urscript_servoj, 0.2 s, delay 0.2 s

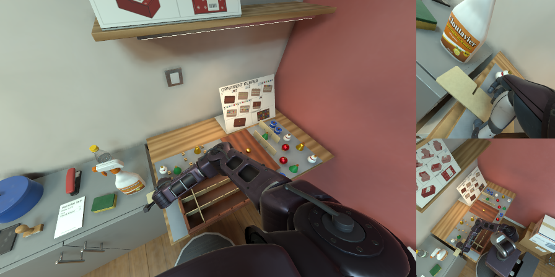R joints 58 4 -116 84 17 -70 104, 423 84 12, 1 -5 -100, 99 13 0, 37, tips 13 5 95, 13 74 95, 5 36 63, -9 34 55, -18 32 50. Torso joints 828. Base. Head -20 50. Camera 122 -28 705, 60 -22 -77, -34 -94 0
servoj([1.0109, 0.0674, -2.0255, 1.4647, 0.2961, -1.2257, 1.8163])
rq_move(137)
set_thumb([0.013, 0.005, 0.095])
set_index([0.013, 0.074, 0.095])
set_middle([0.005, 0.036, 0.063])
set_ring([-0.009, 0.034, 0.055])
set_little([-0.018, 0.032, 0.050])
set_torso([0.828])
set_base([0.000, 0.000, 0.0000])
set_head([-0.3497, 0.8743])

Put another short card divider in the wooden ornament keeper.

servoj([1.0061, 0.0670, -2.0278, 1.4594, 0.2923, -1.2221, 1.8182])
rq_move(162)
set_thumb([0.013, 0.010, 0.091])
set_index([0.013, 0.068, 0.091])
set_ring([-0.009, 0.034, 0.056])
set_little([-0.018, 0.033, 0.049])
set_base([0.000, 0.000, -0.0001])
